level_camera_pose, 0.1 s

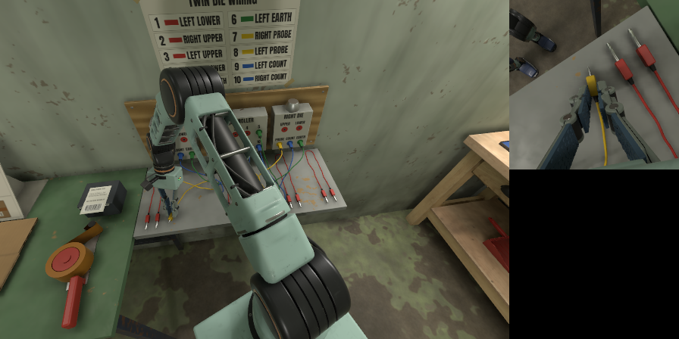R -309 723 445, -6 95 -29, -99 -2 15, 12. Camera 749, 0 74 67, 100 0 0
R423681361494595471401498515012

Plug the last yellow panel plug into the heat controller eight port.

R423680361494595471401498515000
